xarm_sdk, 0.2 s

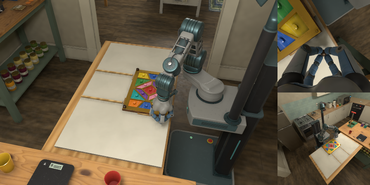R 307 242 914, 0 1 -100, -21 98 0, 15, tips 0 -18 157, 17 0 157, 0 16 157, -17 0 157. Base. Camera 242 1056 1894, 16 -70 -70, -98 -22 0
arm.set_servo_cartesian([307.2, 241.6, 913.8, 179.8, 0.3, -168.1])
arm.set_gripper_position(80)
arm.move_thumb(0.0, -17.9, 157.2)
arm.move_index(16.9, 0.0, 156.9)
arm.move_middle(0.0, 16.3, 157.4)
arm.move_ring(-17.3, 0.0, 157.2)
base.move(0.0, 0.0, 0.0)

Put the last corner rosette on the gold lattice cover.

arm.set_servo_cartesian([293.5, 193.3, 916.7, 180.2, -0.2, -168.1])
arm.set_gripper_position(1)
arm.move_thumb(0.0, -11.4, 154.8)
arm.move_index(6.9, 0.0, 151.6)
arm.move_middle(0.0, 5.1, 152.0)
arm.move_ring(-6.3, 0.0, 151.7)
